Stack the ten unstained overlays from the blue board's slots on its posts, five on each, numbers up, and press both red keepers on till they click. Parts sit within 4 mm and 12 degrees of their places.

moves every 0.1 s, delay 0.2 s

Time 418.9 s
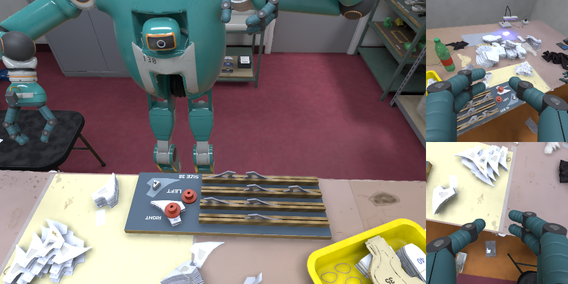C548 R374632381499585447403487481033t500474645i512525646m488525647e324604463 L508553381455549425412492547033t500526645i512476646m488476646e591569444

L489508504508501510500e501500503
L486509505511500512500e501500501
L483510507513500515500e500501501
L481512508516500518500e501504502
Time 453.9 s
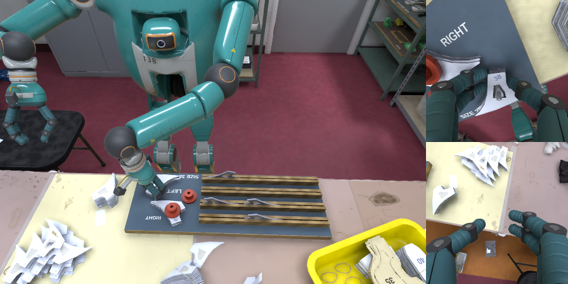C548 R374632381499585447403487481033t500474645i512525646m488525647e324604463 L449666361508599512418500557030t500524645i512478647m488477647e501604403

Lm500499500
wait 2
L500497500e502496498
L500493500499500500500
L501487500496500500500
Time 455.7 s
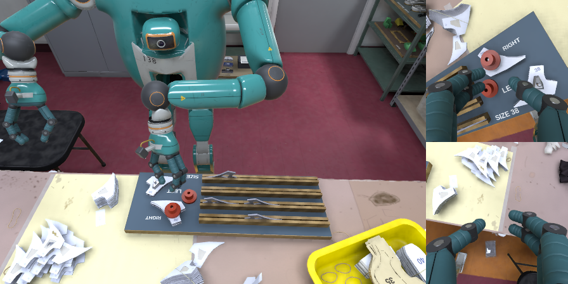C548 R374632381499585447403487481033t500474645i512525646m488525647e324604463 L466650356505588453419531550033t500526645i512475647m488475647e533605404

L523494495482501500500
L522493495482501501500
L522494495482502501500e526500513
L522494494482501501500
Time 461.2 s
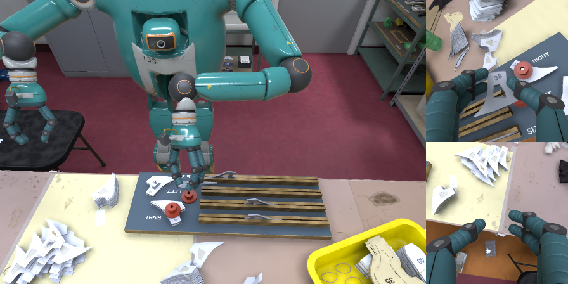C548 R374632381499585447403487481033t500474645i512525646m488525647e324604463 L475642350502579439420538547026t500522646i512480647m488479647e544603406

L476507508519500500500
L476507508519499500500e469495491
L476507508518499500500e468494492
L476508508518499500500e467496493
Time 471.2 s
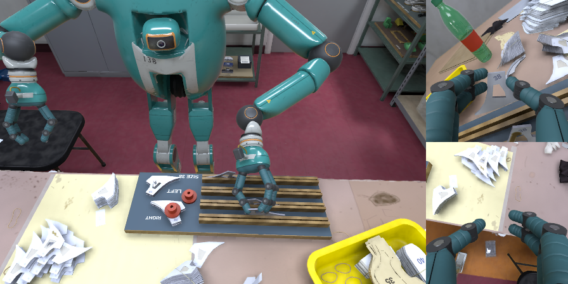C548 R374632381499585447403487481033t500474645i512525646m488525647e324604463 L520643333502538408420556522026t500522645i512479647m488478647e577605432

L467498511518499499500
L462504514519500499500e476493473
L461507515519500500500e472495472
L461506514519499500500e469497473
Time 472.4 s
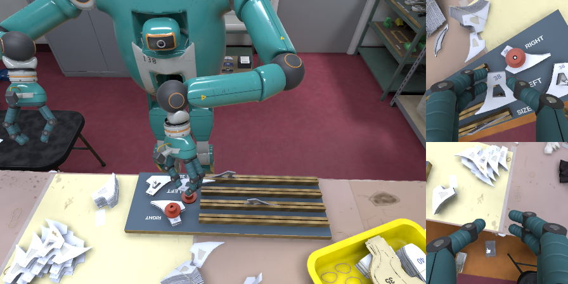C548 R374632381499585447403487481033t500474645i512525646m488525647e324604463 L474646350505593465419525553026t500522645i512479647m488478647e541597403

L462508513518499500500e455498493
L464509513518499500500
L470513511515499500500
L477516507512499500500
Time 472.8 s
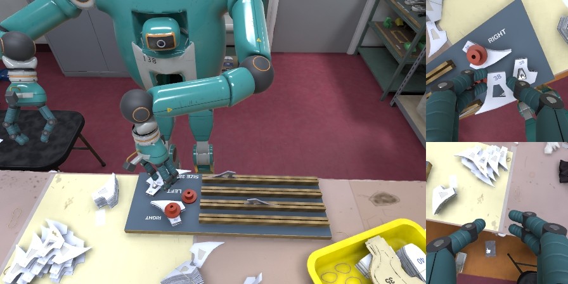C548 R374632381499585447403487481033t500474645i512525646m488525647e324604463 L458649357507599492419510558026t500522645i512479647m488478647e521596399

L487521505509500500500
L494521502506500500500
L498516500
L499511499501500500500
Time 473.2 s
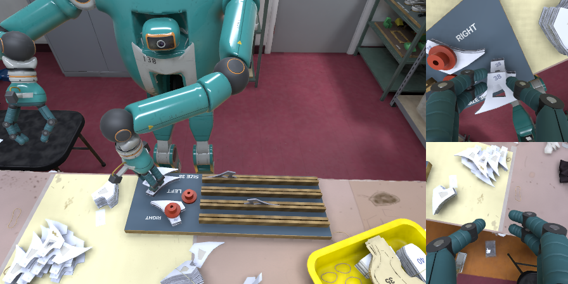C548 R374632381499585447403487481033t500474645i512525646m488525647e324604463 L449657361507599509419501558026t500522645i512479647m488478647e506597399

hold
L501502500
hold
hold
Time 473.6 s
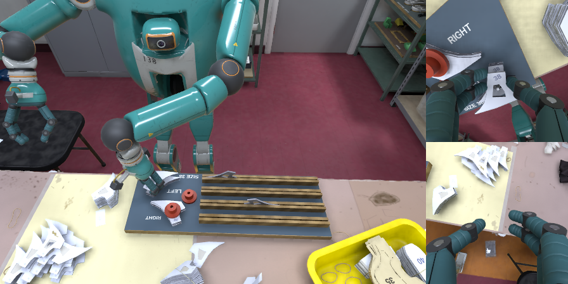C548 R374632381499585447403487481033t500474645i512525646m488525647e324604463 L449660361507599511419499558026t500522645i512479647m488478647e503599400

L500503499504499499500
L500507499507499498500
L500509499505499498500
L500508499
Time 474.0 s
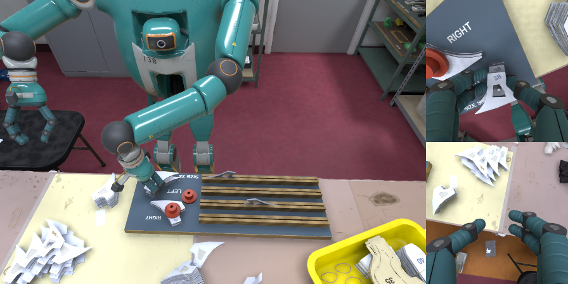C548 R374632381499585447403487481033t500474645i512525646m488525647e324604463 L449662361508599515418498557026t500522645i512479647m488478647e502599401

L500506500500500500500
L500505500
L500505500
L500504500
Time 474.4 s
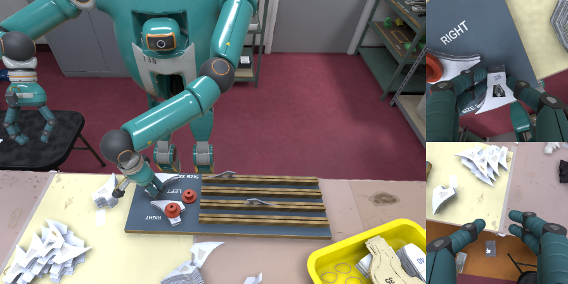C548 R374632381499585447403487481033t500474645i512525646m488525647e324604463 L449665361509598518418497557026t500522645i512479647m488478647e497599402

hold
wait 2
Lt500499500m500501500
Lt500499500m500501500
Lt500502500i500498500m500498500
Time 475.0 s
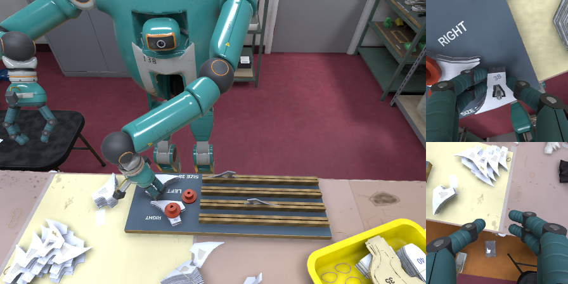C548 R374632381499585447403487481033t500474645i512525646m488525647e324604463 L449666361509598518418497557026t500522645i512479647m488478647e497599402

Lt500503500i500497500m500497500
Lt500504500i500496500m500496500
Lm500498500
hold
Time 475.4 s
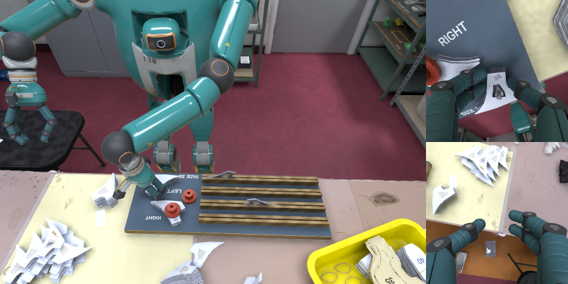C548 R374632381499585447403487481033t500474645i512525646m488525647e324604463 L449666361509598518418497557028t500523646i512478647m488477647e497599402

hold
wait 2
L500497500
L500492500
L503485498498499501500
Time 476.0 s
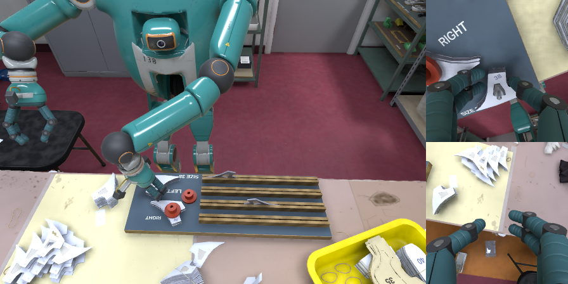C548 R374632381499585447403487481033t500474645i512525646m488525647e324604463 L449666361509598518418497557034t500526646i512475647m488475647e497599402

L507480495495499502500
L515479488493499504500
L521481481491498505500
L528486475489497506500e539495496
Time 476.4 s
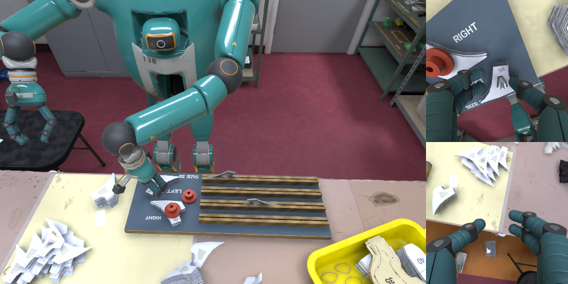C548 R374632381499585447403487481033t500474645i512525646m488525647e324604463 L451659359507599513417498556034t500526646i512475647m488475647e502598400

L530491473489497506500
L526497478491498505500
L518502484493499504500
L510504491495499502500
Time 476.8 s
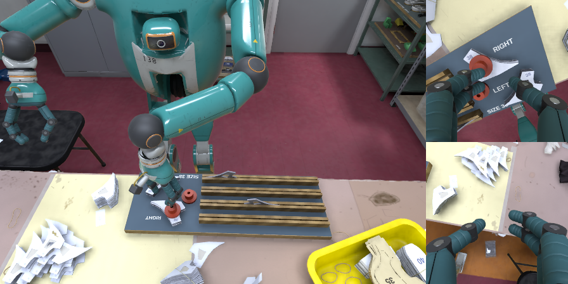C548 R374632381499585447403487481033t500474645i512525646m488525647e324604463 L462653348498600497415500553034t500526646i512475647m488475647e518596399

L504504496497499501500
L501504499
hold
hold
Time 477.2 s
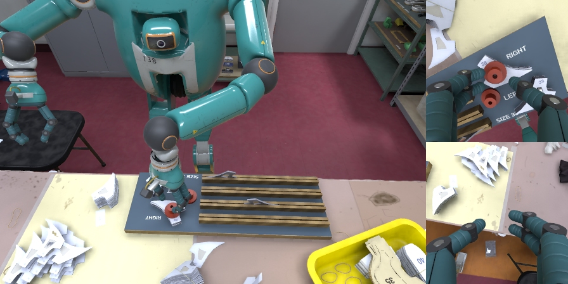C548 R374632381499585447403487481033t500474645i512525646m488525647e324604463 L466655344495599491415500552034t500526646i512475647m488475647e524598400

hold
L500504500
L500508500499501500500
L500511500
L500511500500500500500
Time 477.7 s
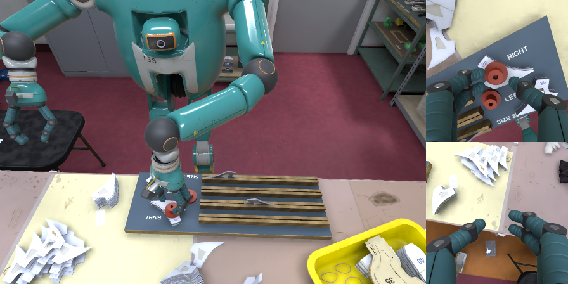C548 R374632381499585447403487481033t500474645i512525646m488525647e324604463 L466656344495599491415500552034t500526646i512475647m488475647e524599400

L500509500
L500506500
hold
hold
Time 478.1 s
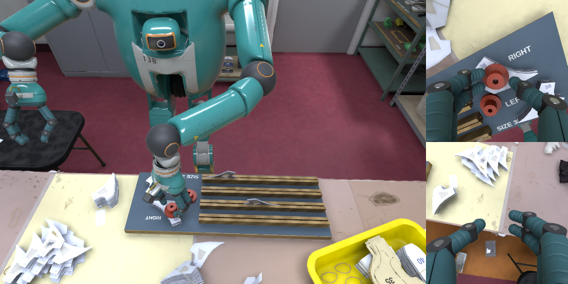C548 R374632381499585447403487481033t500474645i512525646m488525647e324604463 L466661344495599491415501553034t500526646i512475647m488475647e524601401

L500500500
hold
Lt500495500i500504500m500505500
L501501500t500487500i500512500m500513500
Li500512500m500513500
Lt500495500i500505500m500502499
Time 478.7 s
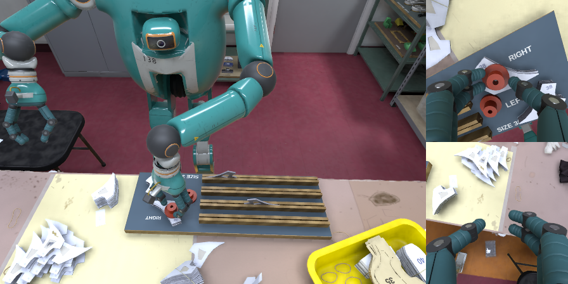C548 R374632381499585447403487481033t500474645i512525646m488525647e324604463 L466661344495599491415501553030t500524646i512476647m488477647e524601401

Lt500494497i500504498m500505497
Lt500486493i500509495m500510495
Lt500479489i500515493m500516493
L500500500m500515494
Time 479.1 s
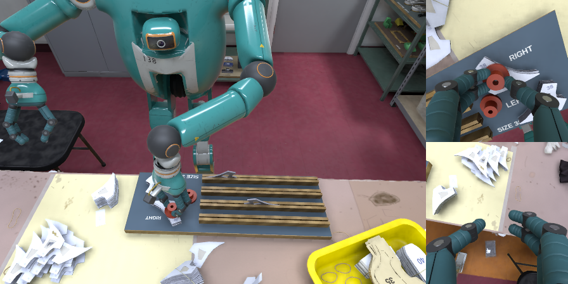C548 R374632381499585447403487481033t500474645i512525646m488525647e324604463 L467661344495599491415501553016t500517646i512483647m488484646e524601401

Lt500481491i500515494m500516494
hold
L500501500
L500503500
L500506500
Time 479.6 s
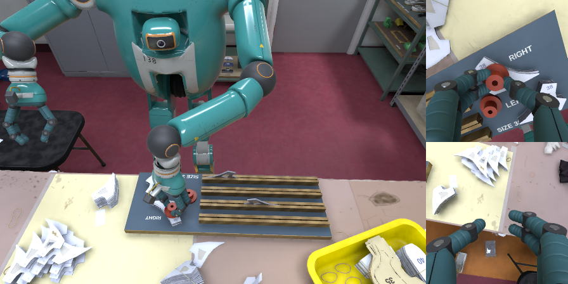C548 R374632381499585447403487481033t500474645i512525646m488525647e324604463 L466661344495599491415501553013t500515644i512484646m488485646e524601401

L501509500
L501513500
L501516501
L501516501
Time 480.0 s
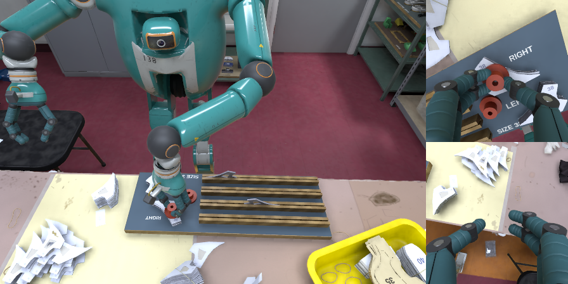C548 R374632381499585447403487481033t500474645i512525646m488525647e324604463 L466662344495599490415501553013t500515644i512484645m488485645e523602401

L501515500
L501510500
L501505500
L501504500
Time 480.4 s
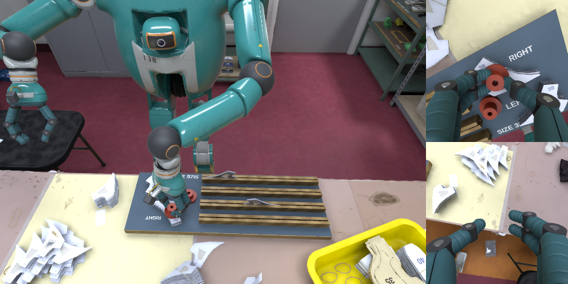C548 R374633381499585447403487481033t500474645i512525646m488525647e325604463 L466662344495599491415501553013t500515644i512484645m488485645e523602401

hold
hold
hold
L501502501
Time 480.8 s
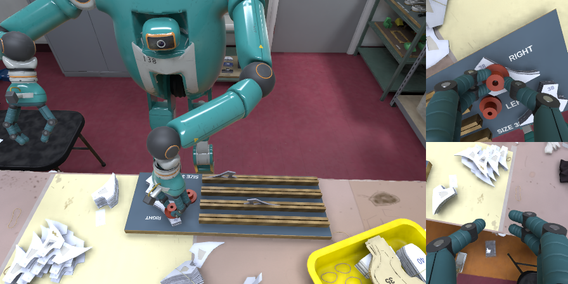C548 R374632381499585447403487481033t500474645i512525646m488525647e324604463 L466662344495599491415501553013t500515644i512484645m488485645e523602401

L501500501
L501499500
L500498500
hold
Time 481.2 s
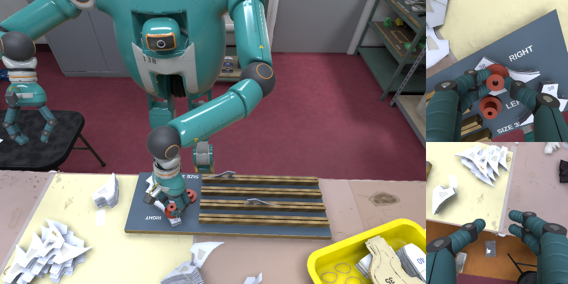C548 R374632381499585447403487481033t500474645i512525646m488525647e324604463 L466662344495599491415501553013t500516645i512484645m488486645e524602401

hold
L500499500t500490496i500507498m500507498
L500500501t500499500i500500501m500501500
L500501501t500501500i500499500m500499500
Lt500503500i500498500m500497500
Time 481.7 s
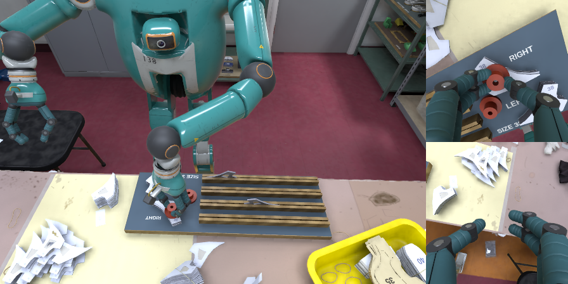C548 R374632381499585447403487481033t500474645i512525646m488525647e324604463 L466662344495599491415501553014t500516645i512484646m488485646e524602401

Lt500503499i500497499m500496499
Lt500507500i500493500m500492500
L500501500i500492500m500491501
Lm500494501
L500500500i500498500
